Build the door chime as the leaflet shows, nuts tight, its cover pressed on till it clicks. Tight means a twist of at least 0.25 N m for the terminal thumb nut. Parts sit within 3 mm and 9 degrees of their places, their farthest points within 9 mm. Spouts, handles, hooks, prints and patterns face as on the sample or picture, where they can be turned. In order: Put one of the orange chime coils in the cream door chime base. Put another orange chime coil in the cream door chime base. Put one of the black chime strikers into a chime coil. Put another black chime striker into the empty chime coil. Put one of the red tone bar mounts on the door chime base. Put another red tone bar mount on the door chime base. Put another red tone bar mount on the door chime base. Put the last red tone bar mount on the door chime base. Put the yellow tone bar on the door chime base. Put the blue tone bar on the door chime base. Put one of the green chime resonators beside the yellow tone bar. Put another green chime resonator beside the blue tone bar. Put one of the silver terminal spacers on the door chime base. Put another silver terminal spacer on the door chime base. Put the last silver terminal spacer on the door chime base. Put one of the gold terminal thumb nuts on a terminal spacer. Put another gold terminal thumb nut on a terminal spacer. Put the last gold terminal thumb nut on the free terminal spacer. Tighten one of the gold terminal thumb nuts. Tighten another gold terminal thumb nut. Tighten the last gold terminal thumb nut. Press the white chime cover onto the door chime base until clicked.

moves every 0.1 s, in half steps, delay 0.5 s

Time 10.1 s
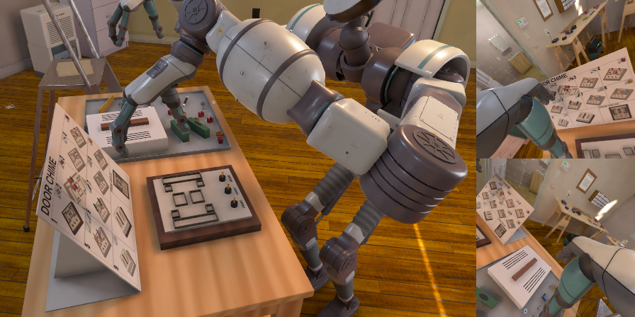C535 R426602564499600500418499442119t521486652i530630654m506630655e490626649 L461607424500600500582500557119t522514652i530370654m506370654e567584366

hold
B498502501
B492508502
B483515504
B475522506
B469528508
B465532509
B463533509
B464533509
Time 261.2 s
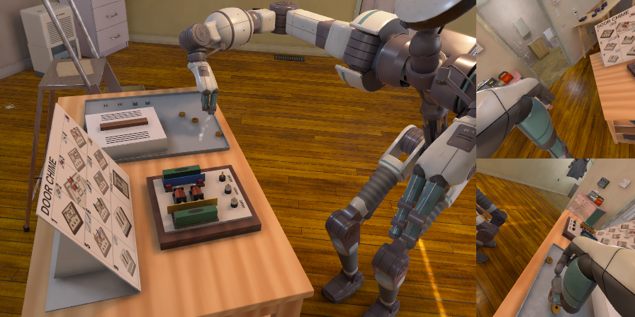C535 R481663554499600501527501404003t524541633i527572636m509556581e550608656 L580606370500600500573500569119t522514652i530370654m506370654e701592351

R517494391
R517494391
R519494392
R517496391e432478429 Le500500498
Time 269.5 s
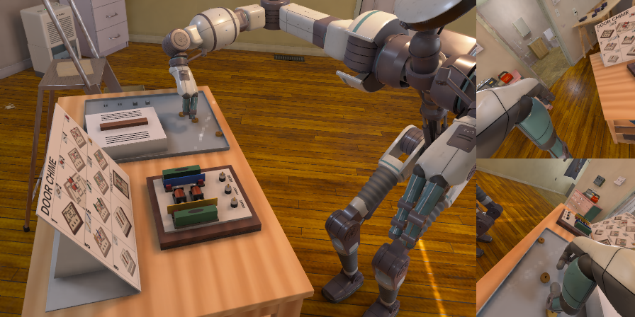C535 R464671562499600500523500403018t524531633i525585635m509554592e543602653 L580607370500600500573500569119t522514652i530370654m506370654e701593351

R500514500
hold
hold
R500500502t500502500i500499500
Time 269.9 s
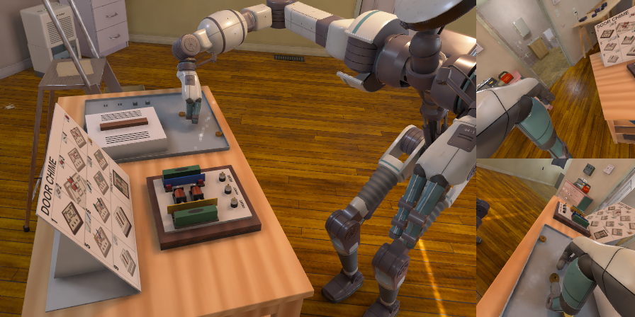C535 R468676564499600501510501400018t524531633i525585635m509554592e548601656 L580606370500600500573500569119t522514652i530370654m506370654e701593351

R500498500t500505500i500496500
R500498500
Ri501496500
Rt500502500i501496500
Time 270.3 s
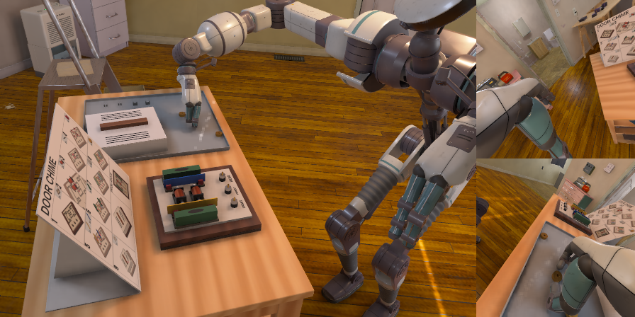C535 R468678563499600501510501400018t524531633i525585635m509554592e548601656 L580607370500600500573500569119t522514652i530370654m506370654e701593351

Ri501496501
Rt500502500i500496501
Rt500502500i500495500
Rt500499499i500499499
Rt500501498i500498498m500500498
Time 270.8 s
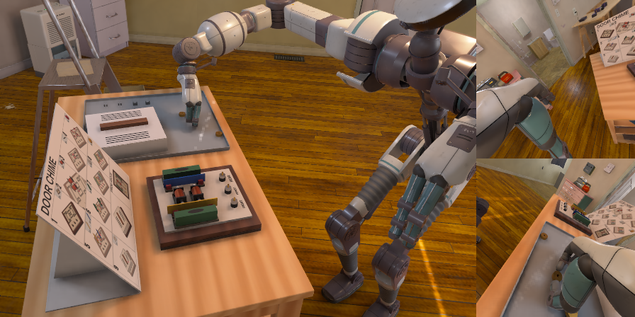C535 R468678564499600501510501400012t524535633i526581635m509554592e548601656 L580607370500600500573500569119t522514652i530370654m506370654e701593351

R500500500t501504498i501497498m500499496
R500492500
R500482498t501505499i501495499m500500496
R503472492t500505499m500500496
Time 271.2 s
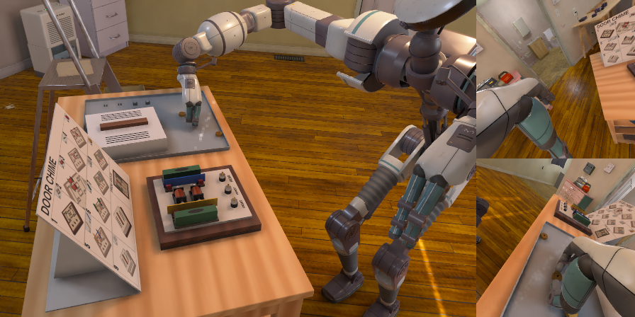C535 R468678564499600501510501400008t524537634i526577636m509554592e548601656 L580607370500600500573500569119t522514652i530370654m506370654e701593351

R504468482500502500500m500500496
R510466465t500506499i500494498m500500496
R517468444m500500496e487508494
R522470420t501506498i501494498m500500496
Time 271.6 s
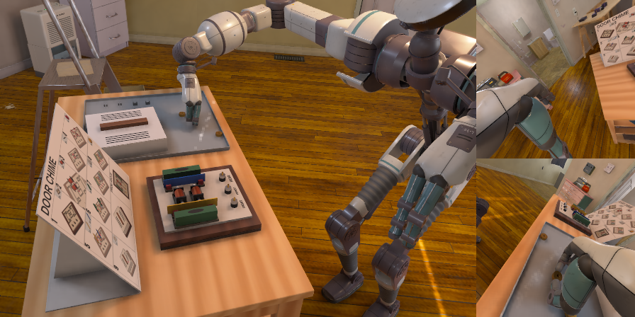C535 R468677564499600501510501400008t524537633i527577635m509553589e548601656 L580607370500600500573500569119t522514652i530370654m506370654e701593351

R526470402500502500500
R531476395m500501498
R533478393498502500500
R534484391498502500500
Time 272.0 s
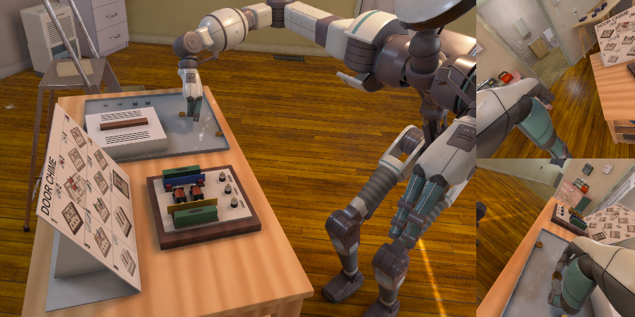C535 R469671560499600501509501400007t524537633i527576635m509554584e548600656 L580606370500600500573500569119t522514652i530370654m506370654e701593351

R532486391498502500500i501494497m500501499
R532488391498502500500
R532490391498502500500
R532490391
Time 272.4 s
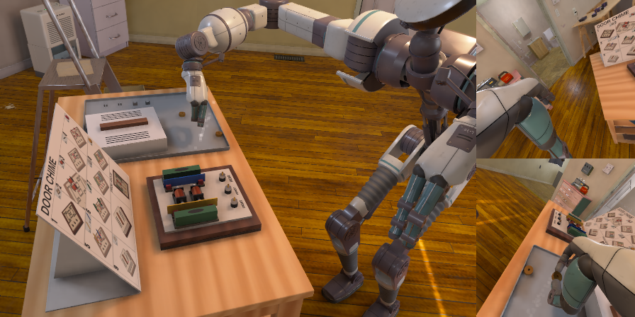C535 R475665538499600501508501400007t524537633i527576636m509554580e541601652 L580607370500600500573500569119t522514652i530370654m506370654e701592351

R532490391498502502500
R534492391500504502500
R534492391e433494425
R532494389498502500500
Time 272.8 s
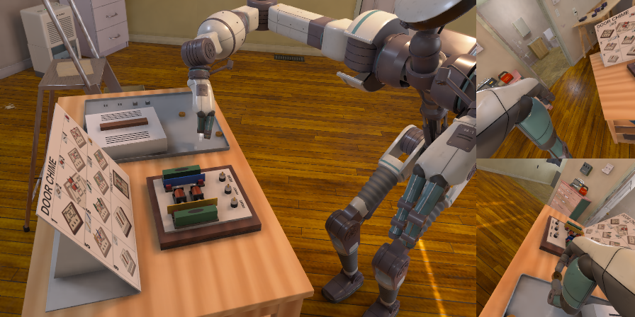C535 R481662518500600501506501400008t524537633i527576636m509555579e528600643 L580607370500600500573500569119t522514652i530370654m506370654e701592351

R530492389498502500500
R532496391498502500500
R532494391498502502500e445494405
R533494393498502502500e450492399
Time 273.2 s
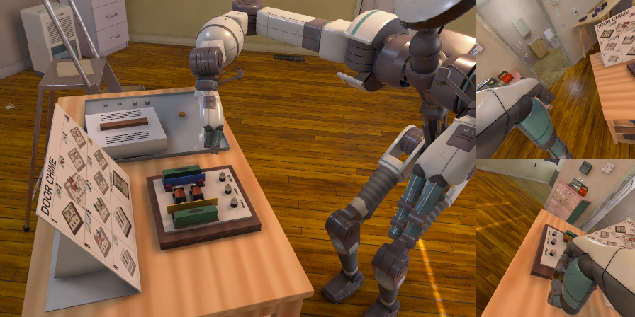C535 R489660491499600501504501400008t524537633i527576635m509556579e514601629 L580606370500600500573500569119t522514652i530370654m506370654e701592351

R531494397498502500500e456494398
R527496411500502500500e465496409
R521496428e475496428
R513506457498502502500
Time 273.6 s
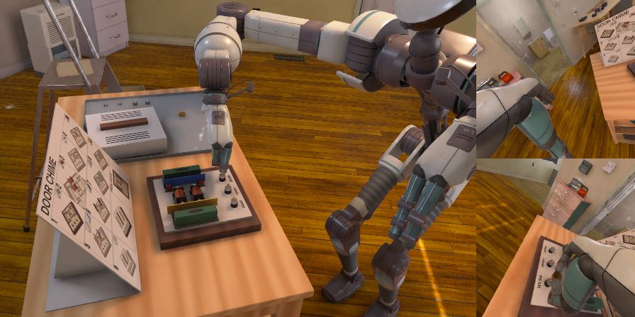C535 R496659468500600500503500400008t524537633i527576635m509556579e500600610 L580607370500600500573500569119t522514652i530370654m506370654e701593351

R506518481
R500516496
hold
hold
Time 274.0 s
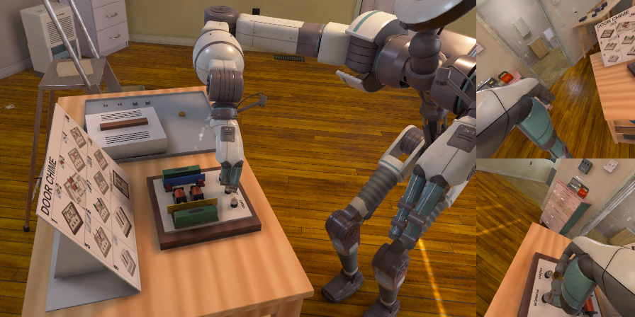C535 R502658447500600501502501400008t524537633i527576635m509556579e491599589 L580607370500600500573500569119t522514652i530370654m506370654e701593351

hold
R500510500
R500520502
R500524502
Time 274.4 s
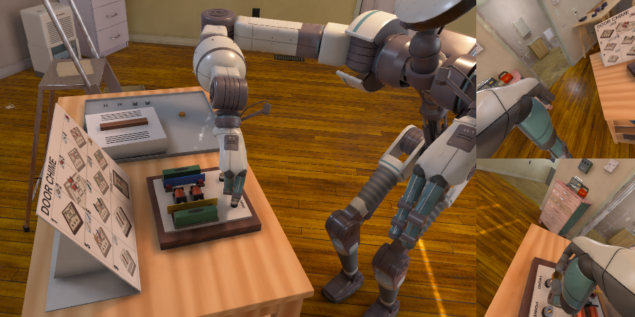C535 R503660443499600500501500400008t524537633i527576635m509556579e489599582 L580607370500600500573500569119t522514652i530370654m506370654e701593351

R500520500
R500516500
R500512500
hold
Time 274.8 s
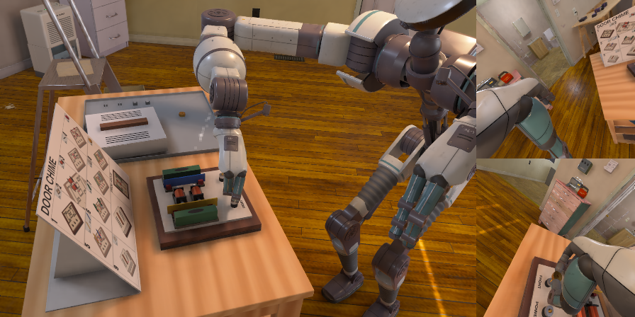C535 R503661443499600500501500400008t524537633i527576635m509556579e489600583 L580607370500600500573500569119t522514652i530370654m506370654e701593351

hold
R500504500500528500500e501522506
R500504502500558500500
R500504502500572500500
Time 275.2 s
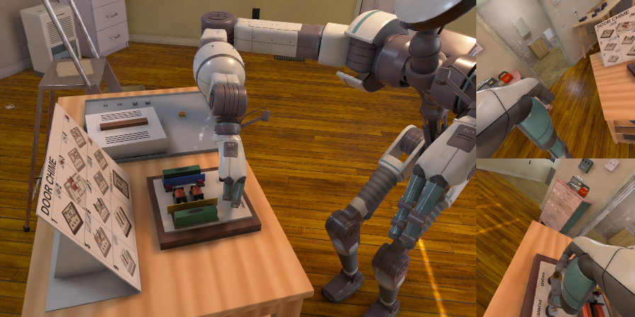C535 R503665443499600500501500400008t524537633i527576635m509556579e489602583 L580607370500600500573500569119t522514652i530370654m506370654e701593351

R500504502500572502500
R498504502500572502500
R498502502500568502500e490506454
R500502502500544502500
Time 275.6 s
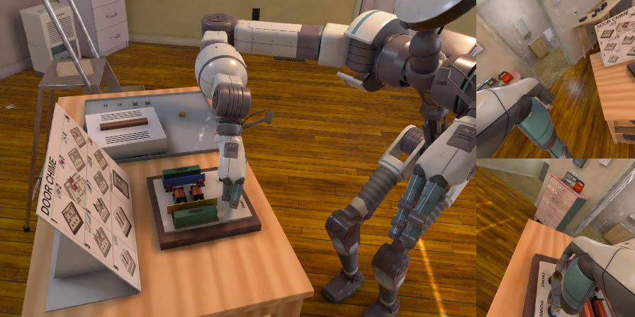C535 R503666443499600500488500401008t524537633i527576635m509556579e489604583 L580607370500600500573500569119t522514652i530370654m506370654e701593351

R500502500502518502500
hold
hold
Rt501504499i501496499
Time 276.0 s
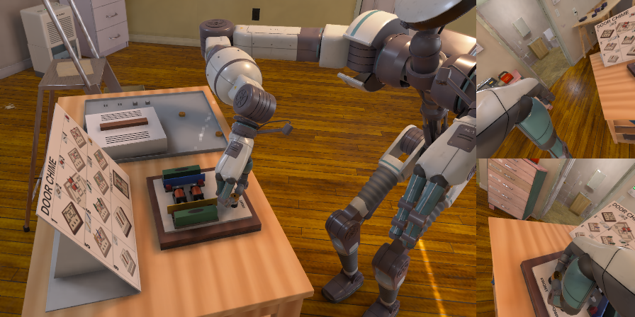C535 R503666444500600499440500420008t524537633i527575635m509556579e488607579 L580607370500600500573500569119t522514652i530370654m506370654e701593351

Rt500501500i500499500
Rt500499500i500501500
hold
Rt500499500i500501500
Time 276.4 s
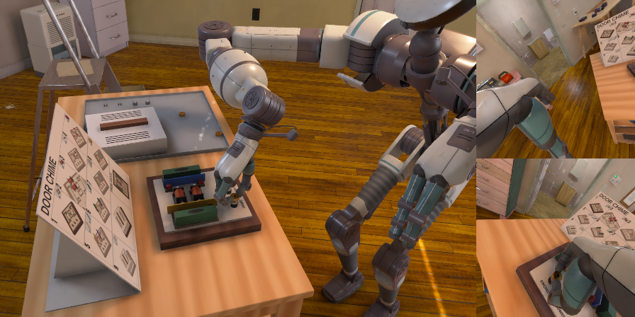C535 R503666444499600500430499429008t524537633i527575635m509556579e487607574 L580606370500600500573500569119t522514652i530370654m506370654e701593351

Rt500499500i500501500
Rt500496500i499503500
Rt500492501i498509500m500499504
Rt500493500m500499508
Rt500498500i499505500m500498509
Rt500502500m500500508
Rm500500506
hold
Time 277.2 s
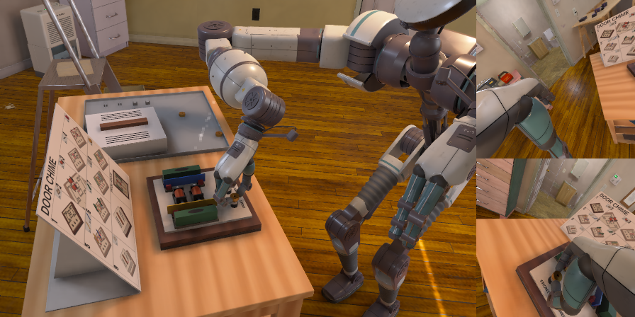C535 R503666444499600500430499429012t524535633i527578635m509556579e487607574 L580607370500600500573500569119t522514652i530370654m506370654e701593351

Rm500500503
hold
R500496502
R497484508
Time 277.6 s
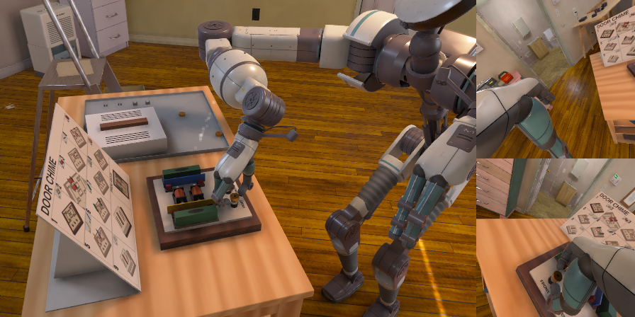C535 R503666444499600500430499429019t524530633i525586635m509554589e487607574 L580607370500600500573500569119t522514652i530370654m506370654e701593351

R491472521500498500500
R482472546500496500500
R471478571500494500500
R464486592500494498500e536484613
R461490600498494498500e547484623
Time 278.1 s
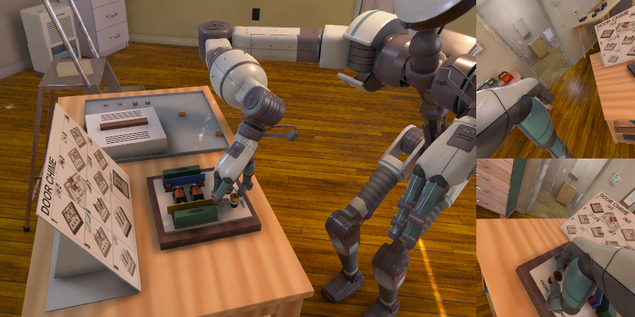C535 R503666444499600500430499429018t524531633i525586635m509554593e487607574 L580607370500600500573500569119t522514652i530370654m506370654e701593351

R461492602500492498500e555490624
R461496602500492500500e562494618
R459496604500492500500e567488609
R459498604500492498500
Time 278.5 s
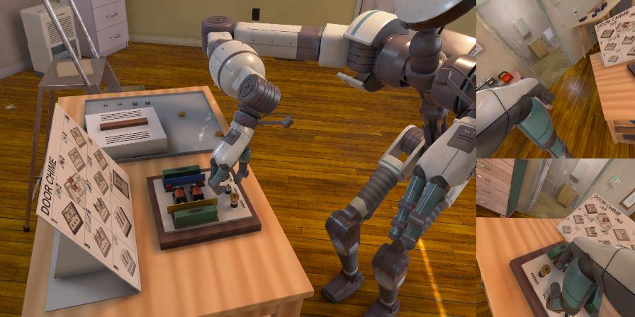C535 R500661453499600500432499427018t524531633i525586635m509554593e490605586 L580607370500600500573500569119t522514652i530370654m506370654e701593351

R459496604500492498500
R459498604500494500500
R459500602500494500500
R459502602500492500500
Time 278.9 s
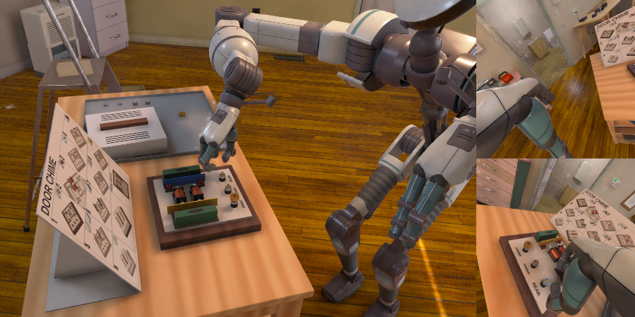C535 R491659474499600500436499423018t524531633i525586635m509554593e501602611 L580606370500600500573500569119t522514652i530370654m506370654e701592351

R459502602500492498500
R459502604500492498500
R459502604500492500500
R459506602502492500500e561498544
